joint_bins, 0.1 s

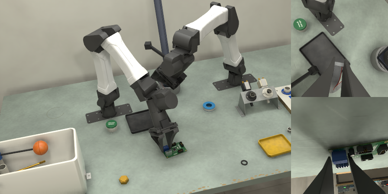R joints 33 -1 135 11 106 21, 360 -143 17, 61 7 -79, -12 99 -1, 28. L joints 58 24 70 80 55 100, 158 -114 208, -44 -39 -81, -64 77 -2, 16. Camera 1253 -405 984, -77 18 -61, 28 96 -8

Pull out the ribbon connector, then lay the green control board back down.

128 127 125 133 128 128 96 128 128 128 128 128 128 19
